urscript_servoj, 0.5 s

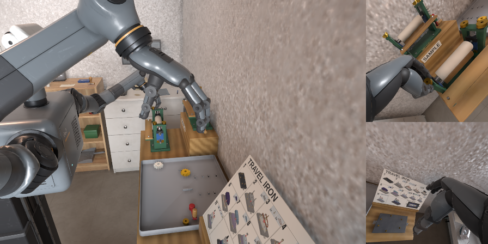R joints 38 122 11 120 111 -97 62, 412 -331 590, 0 0 -100, 91 -42 0, 96, tips 17 -13 122, 29 106 123, 6 107 125, -18 107 121. L joints 11 62 29 64 74 -86 -50, 463 688 195, -1 0 -100, -95 32 1, 16, tips 17 -30 123, 25 -61 124, 6 -63 124, -13 -42 58. Torso joints 755. Base. Camera 340 -730 775, 20 88 -44, 97 -22 1
servoj([0.6664, 2.1244, 0.1922, 2.0863, 1.9302, -1.6878, 1.0753]) # right
rq_move(0) # right
set_thumb([0.017, -0.013, 0.122]) # right
set_index([0.029, 0.106, 0.123]) # right
set_middle([0.006, 0.107, 0.125]) # right
set_ring([-0.018, 0.107, 0.121]) # right
servoj([0.1980, 1.0840, 0.5051, 1.1248, 1.2941, -1.5092, -0.8668]) # left
rq_move(214) # left
set_thumb([0.017, -0.030, 0.123]) # left
set_index([0.025, -0.061, 0.124]) # left
set_middle([0.006, -0.063, 0.124]) # left
set_ring([-0.013, -0.042, 0.058]) # left
set_torso([0.755])
set_base([0.000, 0.000, 0.0000])

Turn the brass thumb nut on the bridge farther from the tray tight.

servoj([0.6707, 2.1239, 0.1919, 2.0877, 1.9315, -1.6917, 1.0763]) # right
servoj([0.3674, 1.1502, 0.3996, 0.8819, 1.3785, -1.6262, -1.1812]) # left
rq_move(197) # left
set_thumb([0.017, -0.026, 0.124]) # left
set_index([0.025, -0.065, 0.125]) # left
set_middle([0.006, -0.066, 0.125]) # left
set_ring([-0.013, -0.041, 0.059]) # left
set_base([0.000, 0.000, 0.0001])
